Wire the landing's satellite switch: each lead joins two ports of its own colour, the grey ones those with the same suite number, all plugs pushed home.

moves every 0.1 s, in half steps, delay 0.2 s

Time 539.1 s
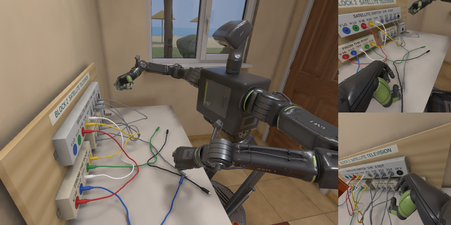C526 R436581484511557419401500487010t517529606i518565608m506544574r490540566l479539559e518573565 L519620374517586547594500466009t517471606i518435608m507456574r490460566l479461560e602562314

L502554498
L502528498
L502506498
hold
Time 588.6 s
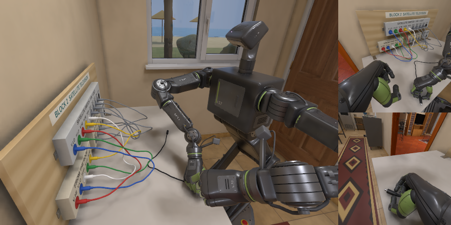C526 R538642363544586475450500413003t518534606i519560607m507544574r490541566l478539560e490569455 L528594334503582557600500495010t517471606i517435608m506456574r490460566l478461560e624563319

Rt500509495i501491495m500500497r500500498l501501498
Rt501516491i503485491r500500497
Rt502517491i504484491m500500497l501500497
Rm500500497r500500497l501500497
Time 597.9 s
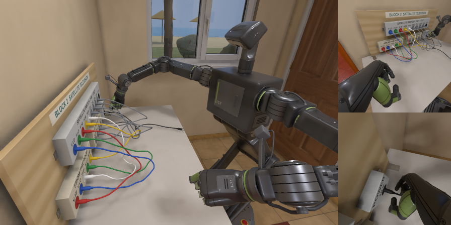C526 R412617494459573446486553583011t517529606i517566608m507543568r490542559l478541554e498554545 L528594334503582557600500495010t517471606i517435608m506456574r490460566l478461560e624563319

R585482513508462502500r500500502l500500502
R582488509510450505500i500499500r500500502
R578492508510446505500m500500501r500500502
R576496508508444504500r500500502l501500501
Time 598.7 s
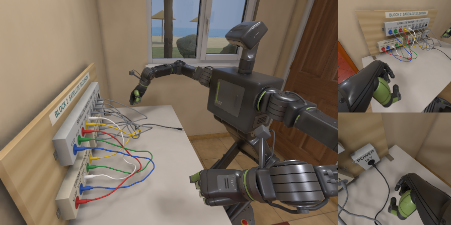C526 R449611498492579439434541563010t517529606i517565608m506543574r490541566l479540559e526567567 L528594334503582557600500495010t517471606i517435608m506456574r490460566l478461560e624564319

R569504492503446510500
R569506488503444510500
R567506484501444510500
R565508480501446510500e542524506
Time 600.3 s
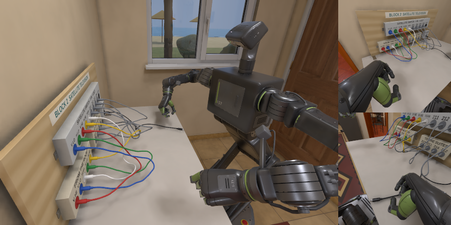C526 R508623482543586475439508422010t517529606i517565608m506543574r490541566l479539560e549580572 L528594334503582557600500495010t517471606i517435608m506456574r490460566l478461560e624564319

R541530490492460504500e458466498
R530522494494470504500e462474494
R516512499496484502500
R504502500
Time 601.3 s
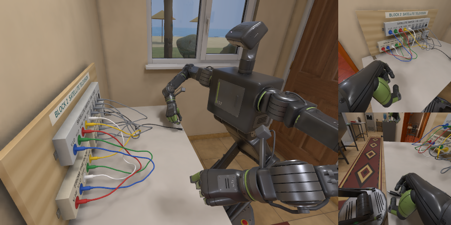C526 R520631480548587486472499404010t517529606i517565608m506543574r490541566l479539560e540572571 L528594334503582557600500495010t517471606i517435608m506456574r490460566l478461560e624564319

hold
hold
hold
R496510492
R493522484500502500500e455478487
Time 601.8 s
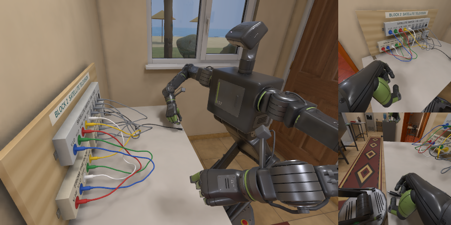C526 R520632479548587486472499404010t517529606i517565608m506543574r490541566l479539560e540571571 L528594334503582557600500495010t517471606i517435608m506456574r490460566l478461560e624564319

R491526481e451474487
R493524484500502500500e459486486
R494522492e471490490
R498520498
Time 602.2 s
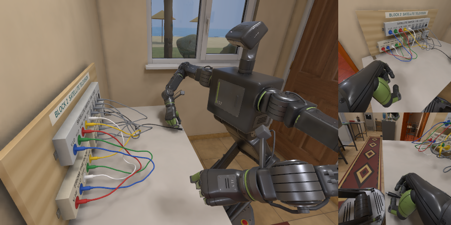C526 R518637475548586485471500404010t517529606i517565608m506543574r490541566l479539560e530567568 L528594334503582557600500495010t517471606i517435608m506456574r490460566l478461560e624564319

R500520500
R502518500
R502512500
hold
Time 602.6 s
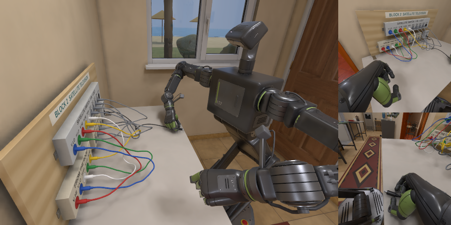C526 R518642475548586485471500404010t517529606i517565608m506543574r490541566l479539560e526567567 L528594334503582557600500495010t517471606i517435608m506456574r490460566l478461560e624564319

hold
R500504502
R500506502t500505500i501495500
hold
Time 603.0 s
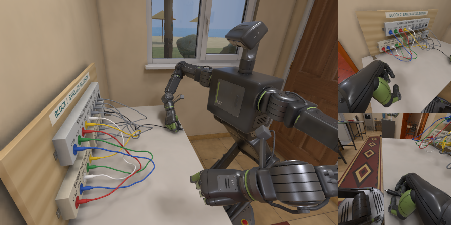C526 R518642475548587485471499404010t518529606i518565608m506543574r490541566l479539560e526567567 L528594334503582557600500495010t517471606i517435608m506456574r490460566l478461560e624564319

hold
Ri500496501
Ri500496501
Rt499502501i500496501
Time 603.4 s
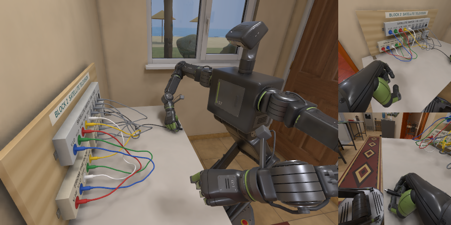C526 R518642475548587485471499404003t519533606i519560607m506543574r490541566l479539560e526567567 L528594334503582557600500495010t517471606i517435608m506456574r490460566l478461560e624564319

R500506502t499501499i500497499
Rt500509495i501491495m500500498r500500498l500501498
Rt501516491i503485490m500500497r500500497l501500497
Rt501518490i503484490m500500497
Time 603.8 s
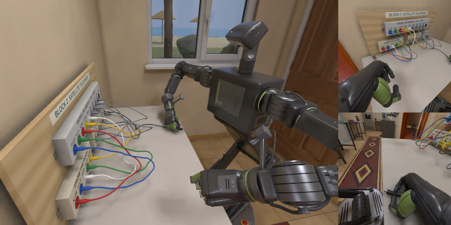C526 R518642475548587485471499404001t519534605i519558607m506543574r490541566l479539560e526567567 L528594334503582557600500495010t517471606i517435608m506456574r490460566l478461560e624564319

Rt501517491i503485491m500500497r500500497l501501497
Rm500500497r500500497l501500497
Ri503484491m500500497
Rm500500497r500500497l500500498
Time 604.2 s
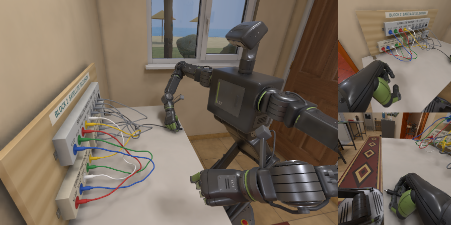C526 R518642475548587485471499404000t519535605i519557606m506543569r490541562l479540556e526567567 L528594334503582557600500495010t517471606i517435608m506456574r490460566l478461560e624564319

hold
R500500502502502500500m500500497r500500497l500500498
R496476506502506498500e516492509
R485450511502512498500m500500497r499501498l500501498e537486516 Le500496498
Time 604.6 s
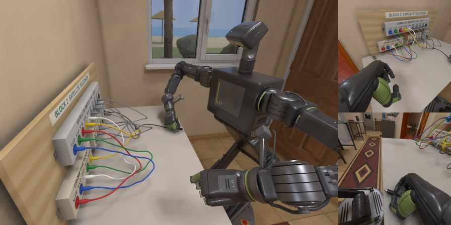C526 R518642475547587485470500404000t518535605i519557607m506543566r491540559l479540553e526567567 L528594334503582557600500495010t517471606i517435608m506456574r490460566l478461560e624564319

R469444524506530498500t501513493i503488493m500501498r499501498
R450450537510546495500t501508496i502492496m500501498
R443454543510554493500t500507497i501493497r500501499l500501499
R439456543508556492500m500501499
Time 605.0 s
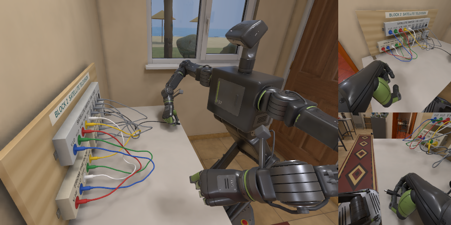C526 R511632480546586479451505413000t518535606i519557607m506544563r490541557l479541552e538564571 L528594334503582557600500495010t517471606i517435608m506456574r490460566l478461560e624563319

R440458541508554492500t501509495i502491495r500502499l500501499
R440458541509554490500t501508496i502492495
R440458539509554490500t501509495i502491494
R440456537507556490500t501508496i501492496
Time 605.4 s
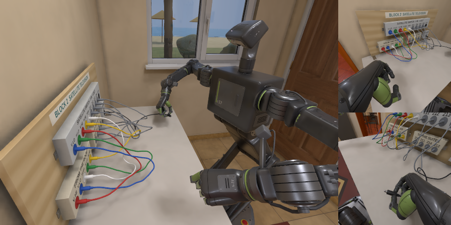C526 R497622489539586466420513442001t518535606i520557607m506545562r490543556l478542551e549563573 L528594334503582557600500495010t517471606i517435608m506456574r490460566l478461560e624563319

R440456531505556488500i501493496
R439454523505556488500
R437454514503556488500i500493496e472500494
R435452508501556488500e462506494
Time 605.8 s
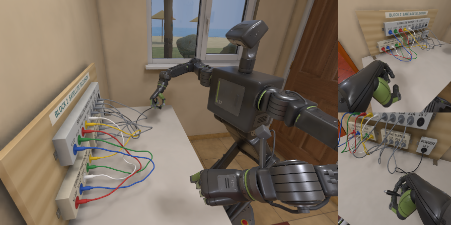C526 R483612495529584455404522481001t518535606i520557607m506545562r490543556l478542550e549560573 L528594334503582557600500495010t517471606i517435608m506456574r490460566l478461560e624563319

R436450500501556488500
R434450494499556488500i502492496
R432452490497556488500t501510495i502490495
R433452486497556488500t501512493i502489493
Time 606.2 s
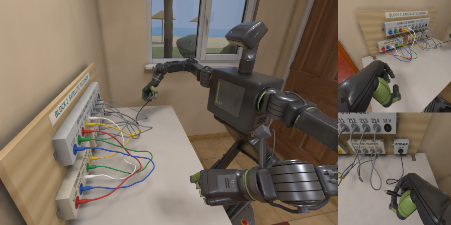C526 R469601495515582445407531521001t518535606i519557607m506545562r490543556l478542550e539561571 L528594334503582557600500495010t517471606i517435608m506456574r490460566l478461560e624564319

R433456482497556490500t502514492i502487492
R435462478495556490500t502516491i503486491
R433468474492556492500t502517490i503484490
R432476468492556492500
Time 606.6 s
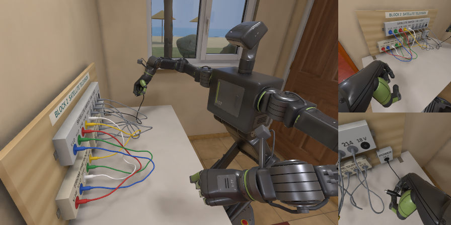C526 R453591492497579439427540556001t518535606i519557607m506545562r490543556l478542550e521562564 L528594334503582557600500495010t517471606i517435608m506456574r490460566l478461560e624564319

R432484462492556494500
R430490458492556496500e426496432
R430496458490552495500e432494430
R430500458490546497500e438498428
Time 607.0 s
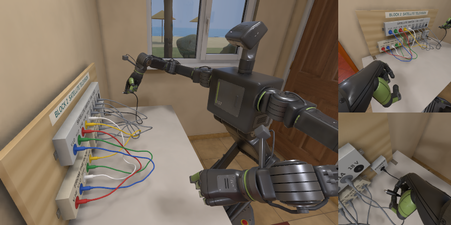C526 R436588484475576440459548577001t518535606i520556607m506545562r490543556l478542550e503562551 L528594334503582557600500495010t517471606i517435608m506456574r490460566l478461560e624564319

R432506466494534500500e450498433
R435508476496522500500
R443512485
R452512491
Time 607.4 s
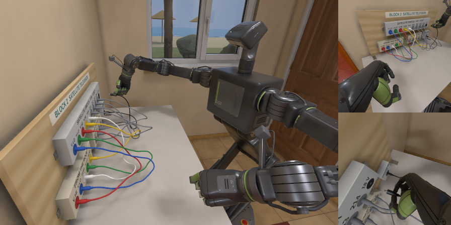C526 R420589476462574444482553583001t518535606i520556607m506545562r490543556l478542550e492561536 L528594334503582557600500495010t517471606i517435608m506456574r490460566l478461560e624564319

R474508497500502502500
R494500500t502515491i502486491
Rt503514492i502488492
Rt502509495i501492495
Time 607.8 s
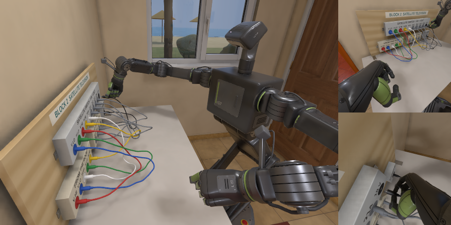C526 R413591474460573445483553583001t518535606i519556607m506545562r490543556l478542550e489562532 L528594334503582557600500495010t517471606i517435608m506456574r490460566l478461560e624564319

R502498502t501507497i501494497
hold
hold
hold
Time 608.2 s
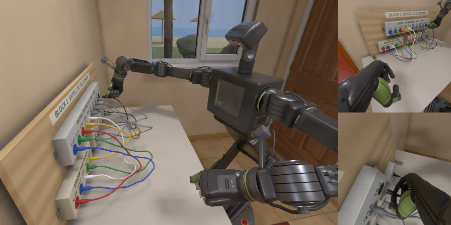C526 R413591474460573445483553583001t519535606i518557607m506545562r490543556l478542550e489562532 L528594334503582557600500495010t517471606i517435608m506456574r490460566l478461560e624564319

hold
R498492502502498494500
R494490504503498488500
R492490502501498490500
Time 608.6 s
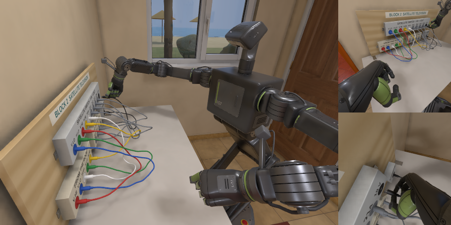C526 R413591475462574445483553583001t518535606i518557608m506545562r490543556l478542550e488562531 L528594334503582557600500495010t517471606i517435608m506456574r490460566l478461560e624564319

R494494500500498494500
R494496500
R492496500
R492496500
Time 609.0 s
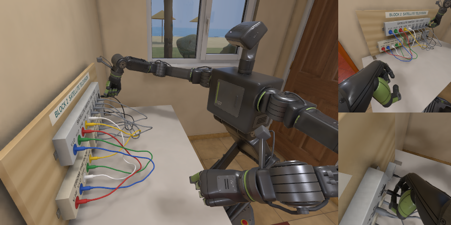C526 R411590474467577445485553583001t518535606i518557608m506545562r490543556l478542550e487560528 L528594334503582557600500495010t517471606i517435608m506456574r490460566l478461560e624564319

R494494500
Rt502509496i502491495
R496498500t502511494i502489493
Rt503513493i503488492
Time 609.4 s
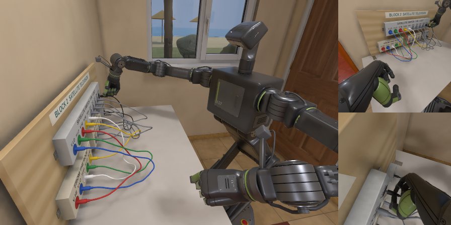C526 R410589474467577445485553583001t518535606i518557608m506545562r490543556l478542550e486560526 L528594334503582557600500495010t517471606i517435608m506456574r490460566l478461560e624564319

Rt503514492i503486491
Rt503516491i503485490
R498498500500502502500t504521488i505481487m500500501l500500501
R496498500500508508500t505528480i506475479
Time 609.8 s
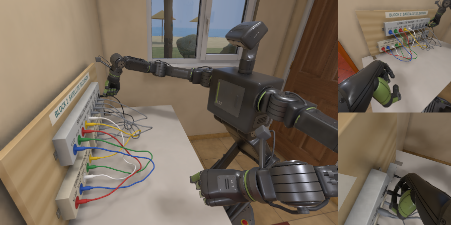C526 R410590474467577445485553583001t518535605i519557607m506545562r490543556l478542550e486560526 L528594334503582557600500495010t517471606i517435608m506456574r490460566l478461560e624564319

R494498498497514510500t505529478i506474477
R492498498498510508500t506530477i507472476
R488496497
R484496497500502502500l501500500
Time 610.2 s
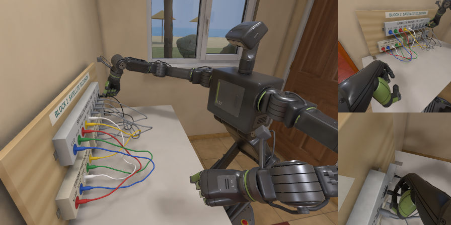C526 R410590474459574447488553584000t517537606i518558607m506545563r490543556l478542551e486561527 L528594334503582557600500495010t517471606i517435608m506456574r490460566l478461560e624564319

R482496499
R482496499
R486496499
R486496499
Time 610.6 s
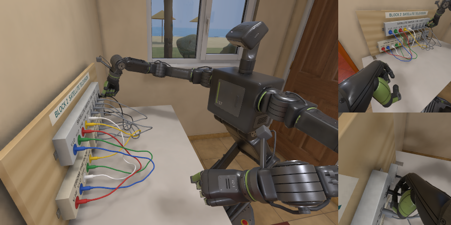C526 R408589473459574448489553584000t517538605i518559608m506545563r490543556l478542551e486561525 L528594334503582557600500495010t517471606i517435608m506456574r490460566l478461560e624564319

hold
R486496499
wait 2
R494498502t504520485i505476484
R500500504500500500500t501506497i501492497
R500500504t500499500i500501500
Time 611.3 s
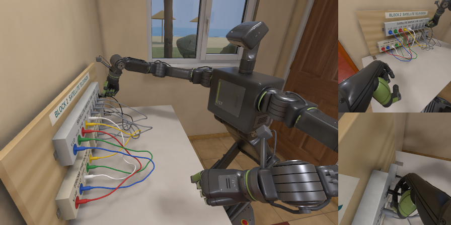C526 R408589473458574448489553584000t516539605i518560608m506545563r490543556l478542551e486561525 L528594334503582557600500495010t517471606i517435608m506456574r490460566l478461560e624564319

R502496502t500497500i500504500
R510482503t500495500i499506500
R524466505t501492500i499506500m500499505r500499502l500500503
R543458511t501494501m500498507r500498506l500499504
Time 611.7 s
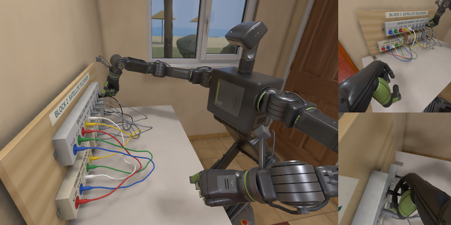C526 R408589473459575448489553584003t516536606i518562608m506545563r490543556l478542551e486560526 L528594334503582557600500495010t517471606i517435608m506456574r490460566l478461560e624564319

R559462515i500501500m500498508r500498504l501497504e518488535
R569470520502496502500i500498500m500500506r500498506l501498505e525490546 Le500492502
R575480524508490506500m500500504r500499505l500500503e531500554
R570498532513478515500l500500503e542506567
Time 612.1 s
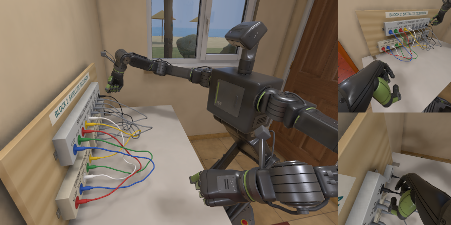C526 R420580476458574448488552584010t517529606i517566608m506543572r490541561l479539556e490558533 L528594334503582557600500495010t517471606i517435608m506456574r490460566l478461560e624563319

R564516538519470521500
R558526539519464525500r500500501
R550530537517464525500r500500501l501500501
R542526534514466527500
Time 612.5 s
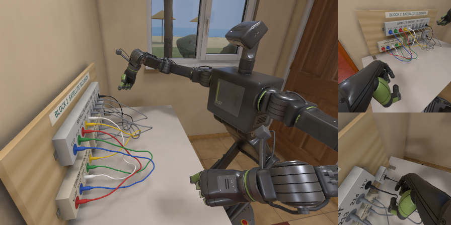C526 R433582483457575449467540586010t517529607i517565608m506543573r490540565l478539559e501560549 L528594334503582557600500495010t517471606i517435608m506456574r490460566l478461560e624563319

R538524530510468527500
R533520524507474520500
R525514517503480514500
R513506511502488508500
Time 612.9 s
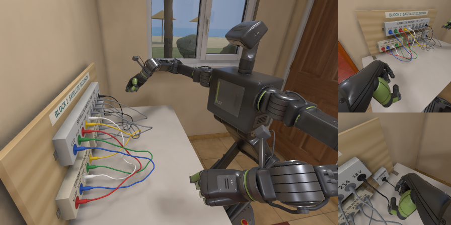C526 R442588490456571446440522577009t517529607i517565608m506543573r490540566l479539559e517562562 L528594334503582557600500495010t517471606i517435608m506456574r490460566l478461560e624563319

hold
hold
hold
hold
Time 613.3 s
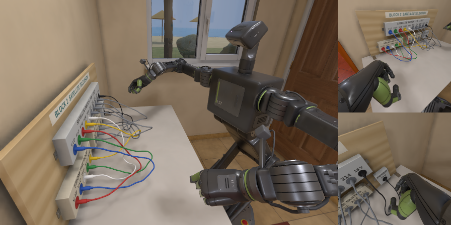C526 R444589492456570443434517573009t517529607i517565608m506543573r490540566l479539559e522562565 L528594334503582557600500495010t517471606i517435608m506456574r490460566l478461560e624563319

R483484481502508496500
R462470460504518494500
R445460439507524490500
R436452430507526486500e386488391
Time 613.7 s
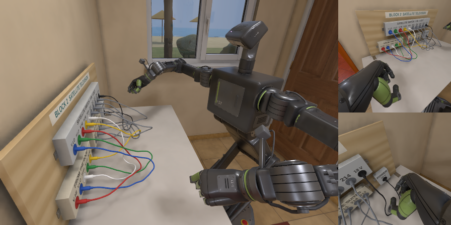C526 R442587489455571446437518576009t517529607i517565608m506543573r490540566l479539559e513562559 L528594334503582557600500495010t517471606i517435608m506456574r490460566l478461560e624563319

R432448424507528486500e395474378
R434452426507530486500
R438476428507532486500
R444504435505532486500
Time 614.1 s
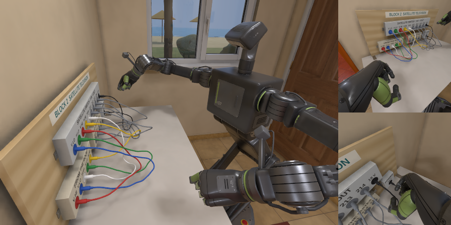C526 R427578474453578459456520588009t517529607i517565608m506543573r490540566l479539559e490558533 L527594334503582557600500495010t517471606i517435608m506456574r490460566l478461560e624563319

R457526451503528488500
R472536470500520492500
R487524489500510496500
R498508500
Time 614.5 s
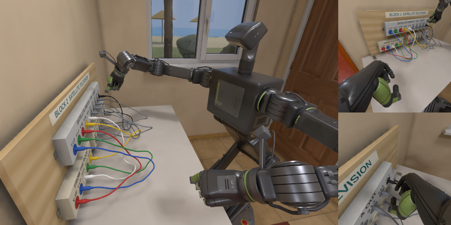C526 R416580461454584471478521595009t517529607i517565608m506543573r490540566l479539559e482557511 L528594333503582557600500495010t517471606i517435608m506456574r490460566l478461560e624563319

hold
hold
R497510510
R495522514500502500500t501503499i501496499r500500499l500500499
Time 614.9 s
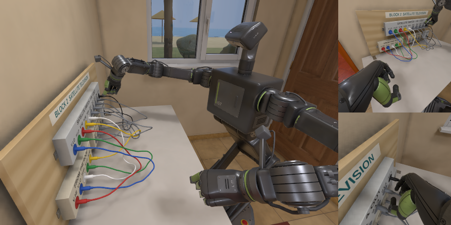C526 R415582461455585473481521596009t517529607i517565608m506543573r490540566l479539559e481557510 L528594334503582557600500495010t517471606i517435608m506456574r490460566l478461560e625563319

R495524512t500501500i500499500r500501500l500499500
R498522508t501504498i501495498r500500499l500500499
R502520506t500499500i500499500r500500501l500500501e500504504
R502516502t500503499i501496499r500500499l500500499
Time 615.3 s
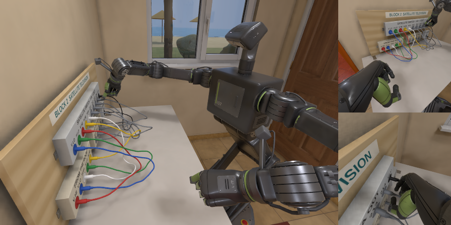C526 R414587462455585473482521596007t518531606i518563608m506543574r490540566l479539559e482560512 L528594334503582557600500495010t517471606i517435608m506456574r490460566l478461560e624563319

R502510502t500499501i500501501r500500501l500500501
R502504502
hold
Rt499504500i500495500m500500501
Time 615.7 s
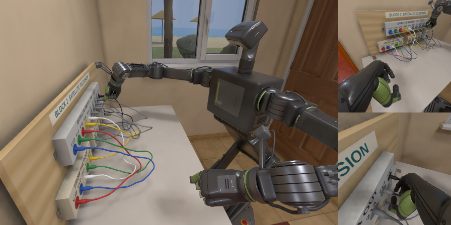C526 R414590463455585473482521596005t518532606i518561607m506543574r490540566l479539559e482560513 L528594334503582557600500495010t517471606i517435608m506456574r490460566l478461560e624563319

Ri500495500
Ri500495500
Rt500503500i500495500
Ri501495500
